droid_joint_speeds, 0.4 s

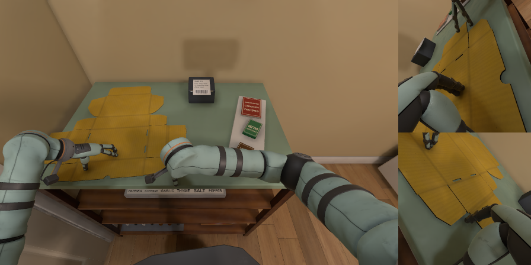R joints 54 21 -62 108 62 -112 109, 408 36 17, -11 3 -99, 98 18 -11, 81, tips 13 -11 103, 18 89 104, 3 129 85. L joints 20 31 4 101 90 -101 -19, 476 279 12, 14 4 -99, -48 88 -3, 81, tips 12 11 103, 18 -89 104, 3 -89 105. Torso joints 273. Base. Camera 120 -10 537, 64 -9 -76, -12 -99 1

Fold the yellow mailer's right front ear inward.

[0.00, -0.06, -0.01, -0.07, -0.07, 0.08, -0.01, 0.00, 0.000, 0.000, 0.000, 0.000, 0.000, 0.000, 0.000, 0.000, 0.000, 0.01, 0.00, 0.00, -0.02, -0.01, 0.00, -0.01, 0.00, 0.000, 0.000, 0.000, 0.000, 0.000, 0.000, 0.000, 0.000, 0.000, 0.000, 0.000, 0.000, 0.000]
